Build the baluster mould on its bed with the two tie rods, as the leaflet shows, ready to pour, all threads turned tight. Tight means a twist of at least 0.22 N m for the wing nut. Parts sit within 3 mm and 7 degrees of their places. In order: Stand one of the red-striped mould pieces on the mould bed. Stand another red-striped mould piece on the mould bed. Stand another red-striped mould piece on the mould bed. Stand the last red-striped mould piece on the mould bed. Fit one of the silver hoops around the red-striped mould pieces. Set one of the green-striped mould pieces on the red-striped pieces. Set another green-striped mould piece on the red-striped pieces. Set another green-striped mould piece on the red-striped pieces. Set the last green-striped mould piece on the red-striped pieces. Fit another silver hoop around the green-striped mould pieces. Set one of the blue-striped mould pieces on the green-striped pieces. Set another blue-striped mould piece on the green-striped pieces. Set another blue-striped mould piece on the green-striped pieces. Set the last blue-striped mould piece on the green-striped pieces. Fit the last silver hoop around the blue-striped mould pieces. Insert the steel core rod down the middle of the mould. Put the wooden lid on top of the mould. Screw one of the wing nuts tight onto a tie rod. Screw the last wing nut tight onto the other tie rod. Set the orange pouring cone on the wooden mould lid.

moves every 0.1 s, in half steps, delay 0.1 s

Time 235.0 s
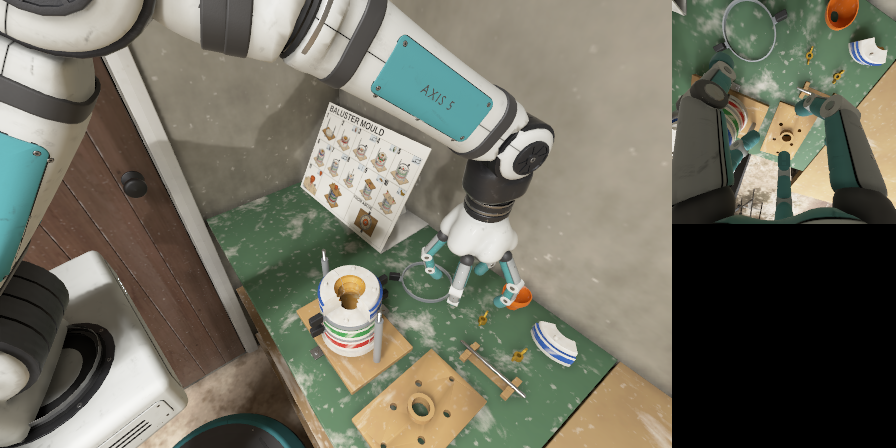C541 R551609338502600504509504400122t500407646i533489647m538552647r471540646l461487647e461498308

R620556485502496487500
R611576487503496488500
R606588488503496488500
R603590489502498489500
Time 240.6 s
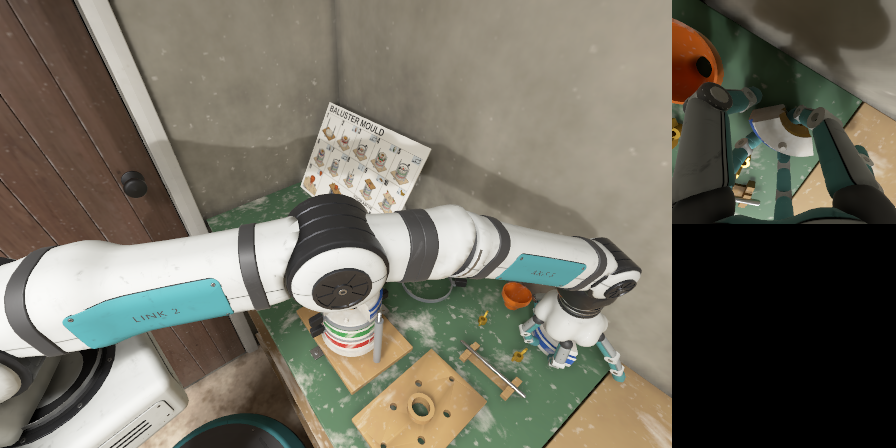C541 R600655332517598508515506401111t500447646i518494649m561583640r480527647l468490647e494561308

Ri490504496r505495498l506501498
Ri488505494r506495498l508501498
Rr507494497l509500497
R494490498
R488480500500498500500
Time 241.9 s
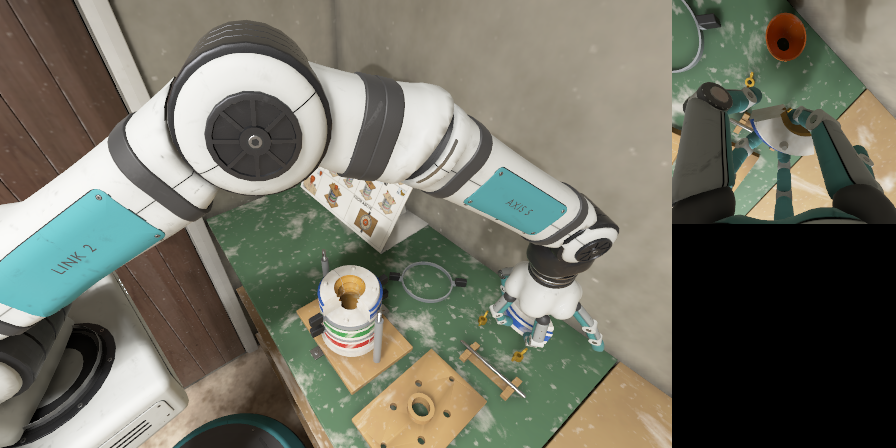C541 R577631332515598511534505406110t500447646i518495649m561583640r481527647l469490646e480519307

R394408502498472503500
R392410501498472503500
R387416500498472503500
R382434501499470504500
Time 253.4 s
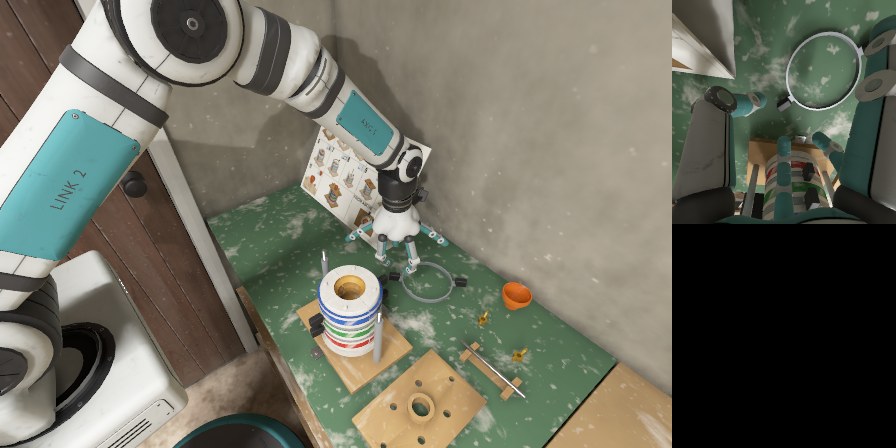C541 R526642380504600498484499401058t500455647i613463629m526537647r487517647l388463629e463512334

R499516497t500511500m494491500
R499504497t500511500m494491500
R499500497t500511500m493491500
Rt500504500m498497500r501499500
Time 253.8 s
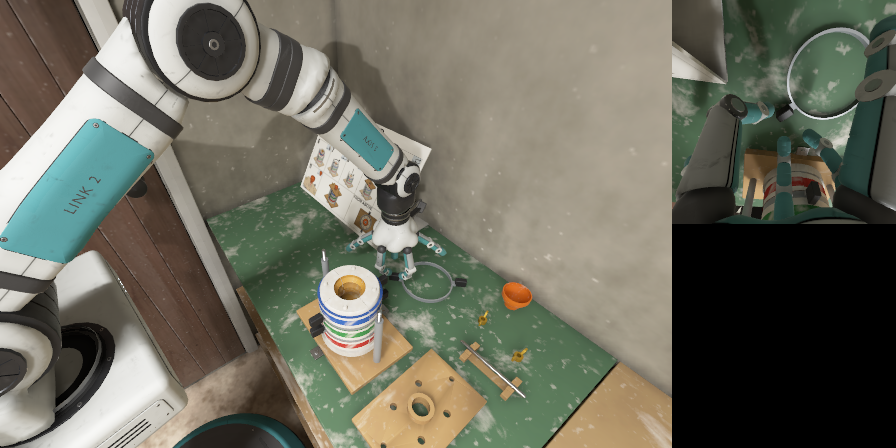C541 R526648379504600499484500401040t500469647i613463629m519526647r487517647l388463629e464514335

Rt500506497i498501502m496495497r504495497l502501502
Rt500502500i501500500m499498500r500500499l499500500
Rt500504500m498497500r499501500
Rt500502501
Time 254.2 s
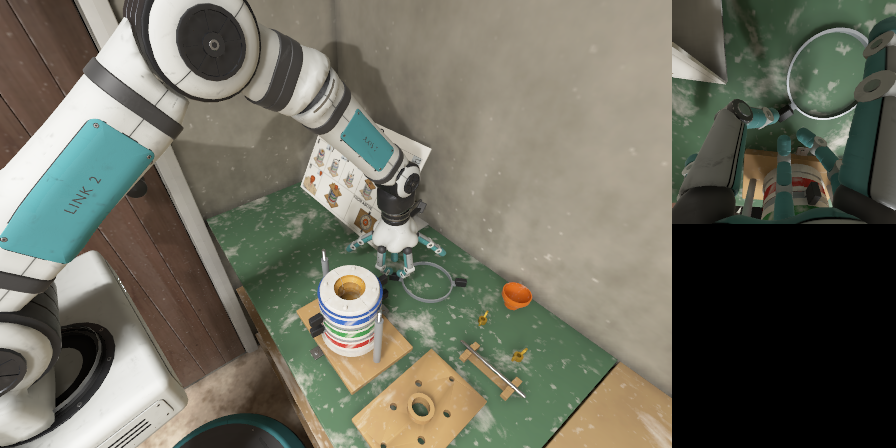C541 R526648379504600499484500401027t500477645i612464630m514520645r490515645l388464630e465515335

Rt500503499i499500501m498498499r501498499l501500500
Rt500509496i497501502m495493496r505493496l505501504
Rt500499500i501500499m501500500r500501500l499500500
R499500497t500501500i500500499m499499500r501499500l500500501
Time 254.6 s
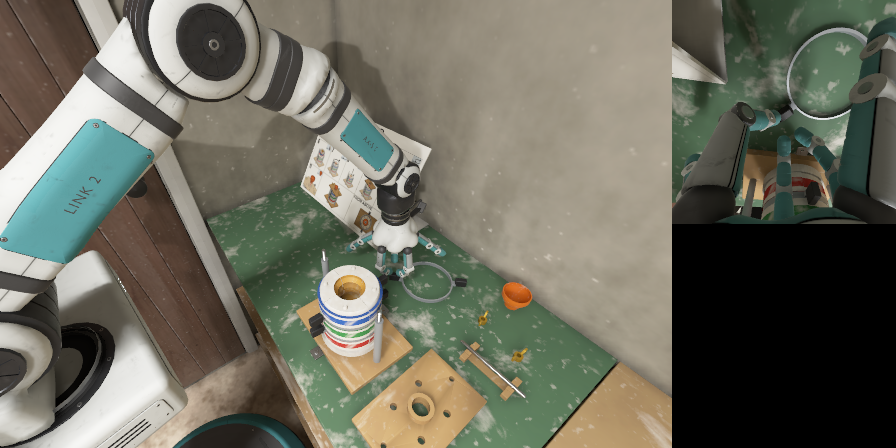C541 R526648379504600499484500401022t500482645i611464631m512517645r490514645l389464630e465514335

R499504497t500503499i495501504m498497499r502498499l504501504
R501514498t500506497r503496498l506502505
R501522498500502500500t500496502i503499498m501502502r497504502l498499498
R501528498r496505503
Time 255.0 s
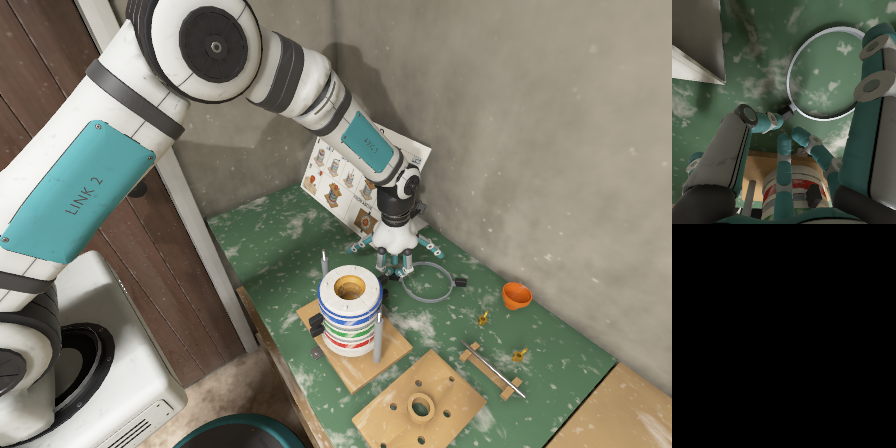C541 R526649379504600499484500401015t500485643i608465633m510514644r492512644l392465633e465515335

R501530498
R499524497
R499514497
R499506497
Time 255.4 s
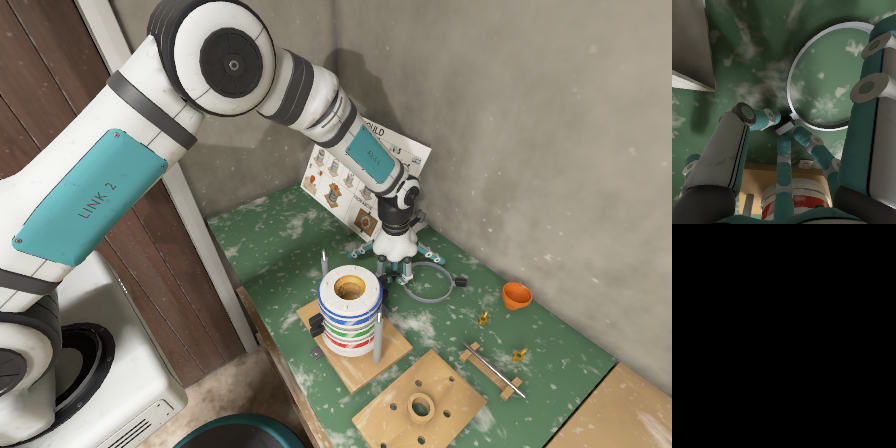C541 R526655379504600499483499401025t500479646i613463629m512517647r488517647l388463629e467519337

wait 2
Rm500499500
Rt500504500m498497500r502497500
Rt500505500m497496500r503496500
Rt500505500m497496500r503496500
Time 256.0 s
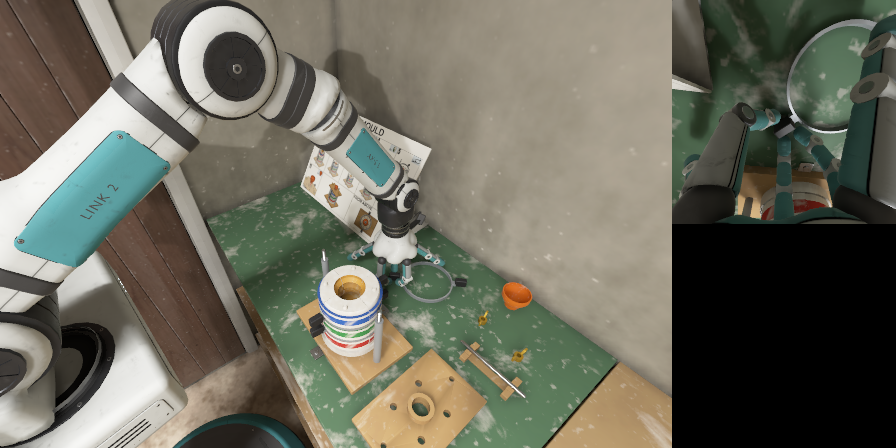C541 R526656379504600499483500401024t500480647i613463629m512516647r488516647l387463629e468520337

Rt500505500m497495500r503495500
Rt500505500m497495500r503495500
Rt500505500m497495500r503495500
Rt500502499m499498499r501498499
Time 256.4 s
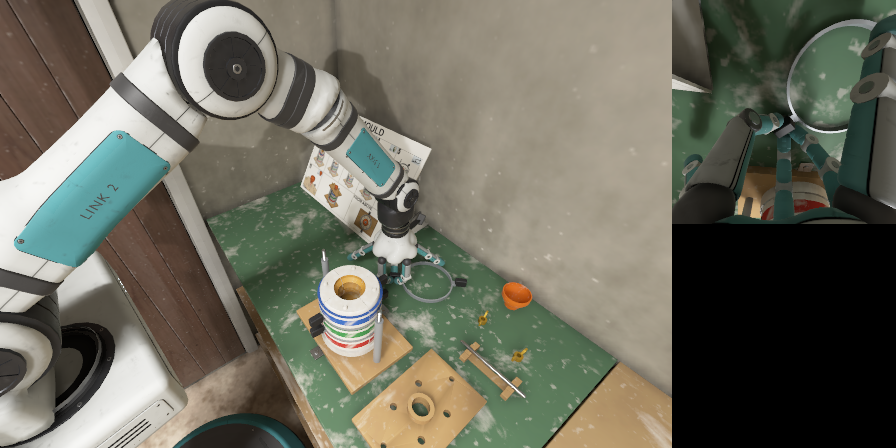C541 R526656379504600499483500401013t500486647i613463629m509512647r492512647l387463629e467520337

Rt500510494i498501502m494492494r506492494l502501502
Rt500518488i495502504m490486489r510486489l505502504
Rt500522484i493502506m488484486r512484486l506502505
Rt500521485i493502506m489484487r511484487l506502505
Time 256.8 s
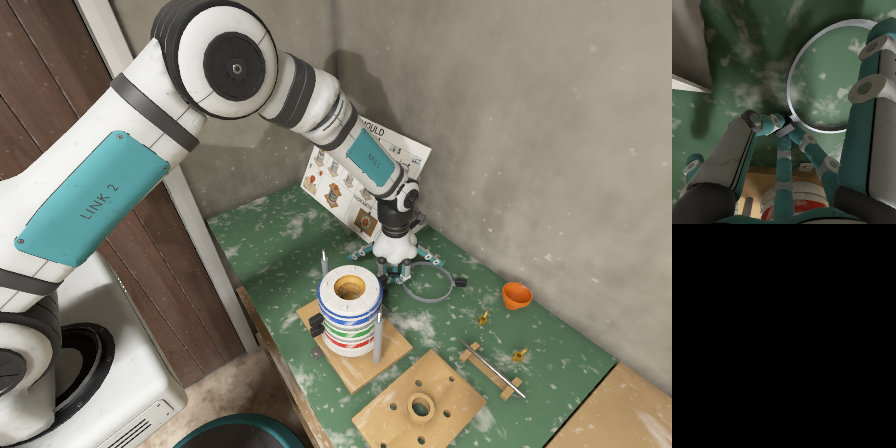C541 R526656379504600499483500401009t500487646i610464632m507510647r493510647l389464631e468520337

Rt500521486i495501504l506502505
R501494498i497501502r510483488l506502505
R501486498i497501502m490483488l506502504
R498466499l506502504
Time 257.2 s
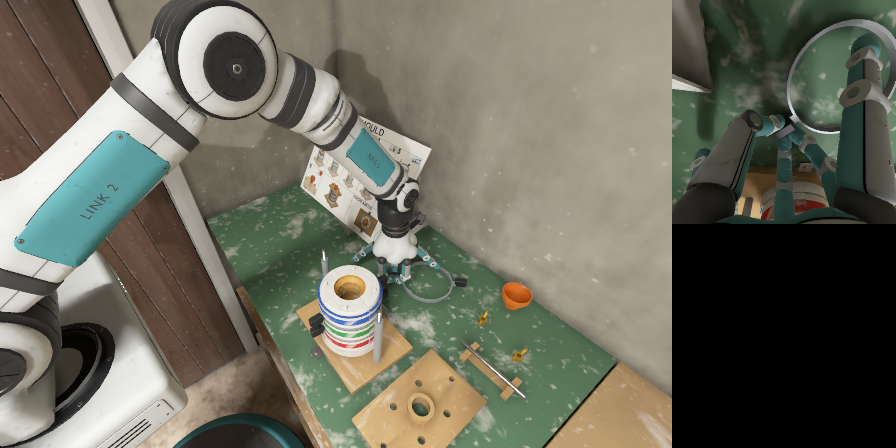C541 R527656379504600499483500401008t500488646i602467639m506510646r494510646l397466637e467520337

R498440499i497501502l506502504
R499416497i497501502l506502504
R499400497
R492394490500496500500
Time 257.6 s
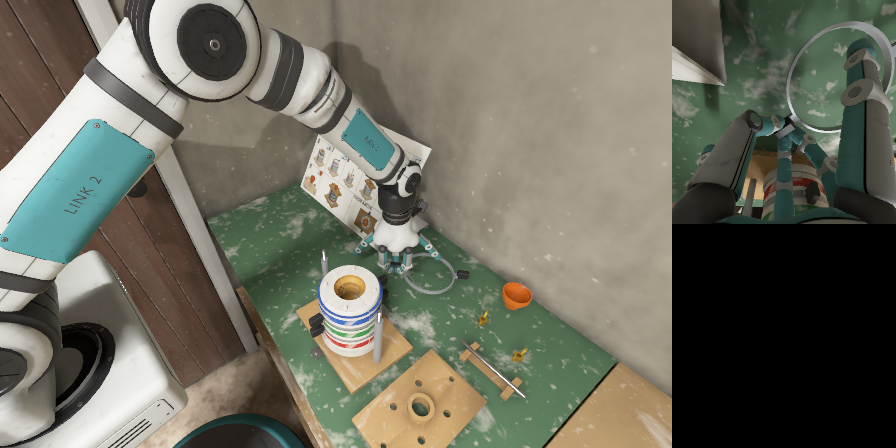C541 R527645379504600499483500401008t500488646i599468641m507510646r494510646l404469642e464513334

R482394481500492500500
R466398464500484500500
R448402444500474500500
R435414428499468497500
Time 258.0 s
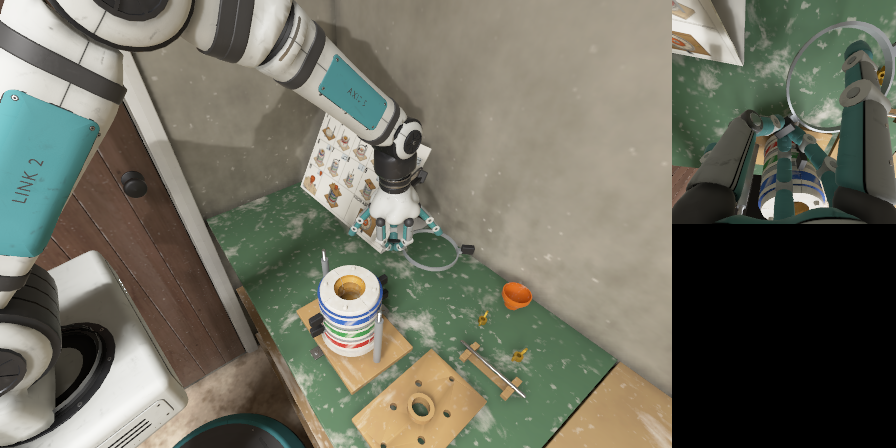C541 R523623375505600500490500401008t500488646i597468641m507510646r494510646l406470644e454499326

R426426420499464497500
R420448414498462499500
R417470412500460500500
R415490411500460500500i499501501m491483488r509483488
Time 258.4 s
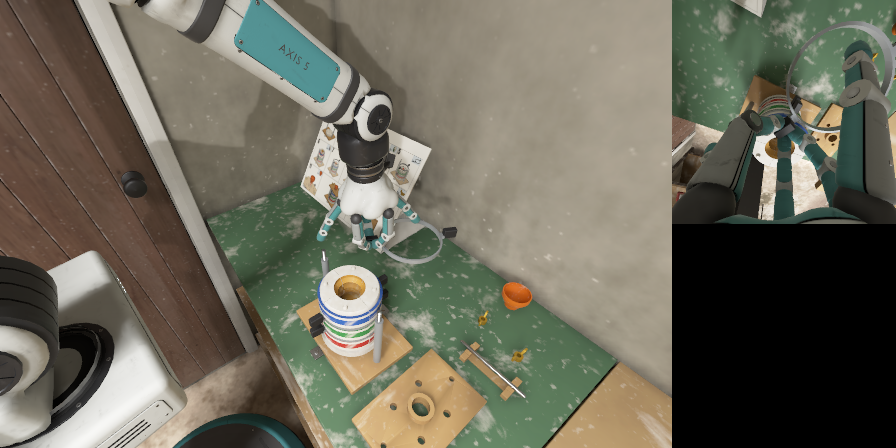C541 R508607359507600501516500401008t500488646i597468641m507510646r494510646l406470644e436485311

R416498409499460497500
R422514415499460497500
R428532424500464500500i502499499
R446538443500474500500
